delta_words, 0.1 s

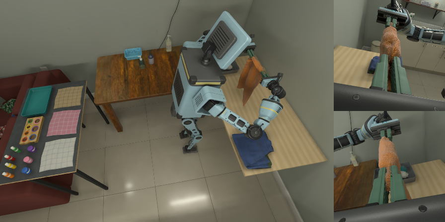R 669 939 938, -14 11 98, 99 -1 14, 5. L 640 940 1124, 15 11 -98, -99 0 -15, 7. Base. Camera 2207, -3 83 55, 100 4 0

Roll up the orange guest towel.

R right 0 tipaway 0 close 2 L right 0 tipaway 0 close 1
